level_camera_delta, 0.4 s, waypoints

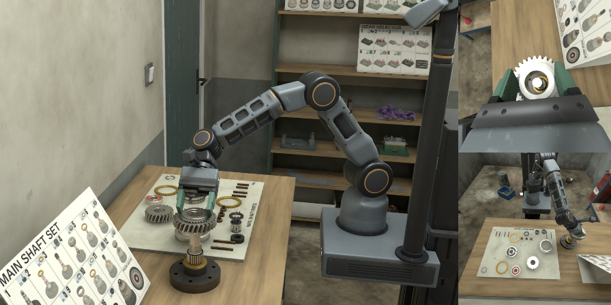R -73 582 1211, -12 62 -78, -99 0 16, 66. Base. Camera 793, 1 34 94, 100 -2 0

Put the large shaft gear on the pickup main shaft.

R501554502500500500490 B500500500
